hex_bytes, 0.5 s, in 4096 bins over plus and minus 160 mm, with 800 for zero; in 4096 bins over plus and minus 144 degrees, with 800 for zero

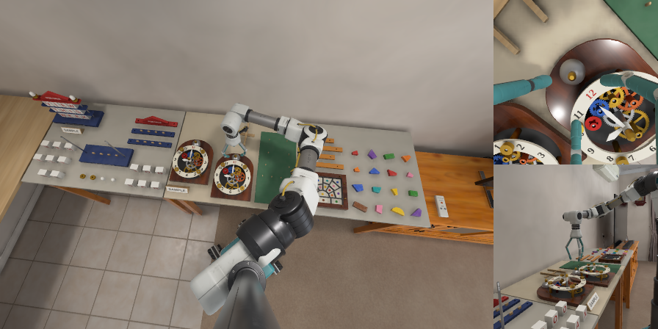R -73 1093 534, 0 100 0, 11 0 -99, 73, tips 0 -42 200, 37 21 200, -37 22 200. Base. Head -39 67. Camera 1229, 0 92 39, 100 0 0

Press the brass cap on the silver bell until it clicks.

766A1F5CE8008008007AE80080680C800800800800800800800800800800800
